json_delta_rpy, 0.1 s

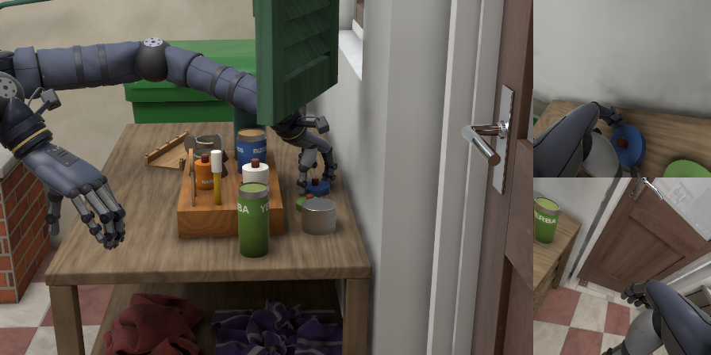R 500 -200 880, 0 0 -100, 100 -1 0, 87, tips 16 -4 125, 21 97 125, 4 98 125, -12 98 121, -28 98 106. L 707 408 746, -1 0 -100, -47 -88 1, 63, tips 15 -5 125, 23 -83 126, 6 -83 126, -10 -40 66, -21 -39 59. Base. Camera 1026 -1064 1321, -26 90 -35, 96 28 -1

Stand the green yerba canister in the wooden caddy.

{"left": {"grip": 0.65}}
